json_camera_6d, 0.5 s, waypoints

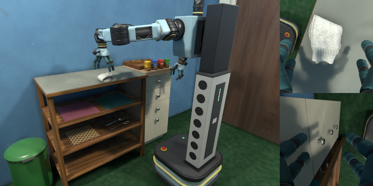R 312 -149 1551, -22 77 60, 57 60 -56, 60, tips 19 -38 131, 19 38 131, -19 38 131, -19 -38 131. L -245 -169 1195, -1 94 35, -89 -16 42, 109, tips 18 63 131, 19 -63 131, -19 -63 131, -19 63 131. Base. Camera 1147, 1 -94 -35
{"right": {"position": [0.312, -0.149, 1.551], "rotation": [0.788, -0.221, 0.575, 0.574, 0.602, -0.555], "gripper": 0.060, "thumb": [0.019, -0.038, 0.131], "index": [0.019, 0.038, 0.131], "middle": [-0.019, 0.038, 0.131], "ring": [-0.019, -0.038, 0.131]}, "left": {"position": [-0.245, -0.169, 1.195], "rotation": [-0.449, 0.309, -0.838, -0.893, -0.162, 0.419], "gripper": 0.109, "thumb": [0.018, 0.063, 0.131], "index": [0.019, -0.063, 0.131], "middle": [-0.019, -0.063, 0.131], "ring": [-0.019, 0.063, 0.131]}, "base": [0.000, 0.000, 0.000]}

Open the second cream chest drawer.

{"right": {"position": [0.244, -0.022, 1.571], "rotation": [0.783, -0.207, 0.586, 0.348, 0.928, -0.136], "gripper": 0.060, "thumb": [0.019, -0.038, 0.131], "index": [0.019, 0.038, 0.131], "middle": [-0.019, 0.038, 0.131], "ring": [-0.019, -0.038, 0.131]}, "left": {"position": [-0.248, -0.167, 1.193], "rotation": [-0.453, 0.304, -0.838, -0.891, -0.166, 0.422], "gripper": 0.110, "thumb": [0.018, 0.063, 0.131], "index": [0.019, -0.063, 0.132], "middle": [-0.019, -0.063, 0.131], "ring": [-0.019, 0.063, 0.132]}, "base": [0.000, 0.000, 0.000]}
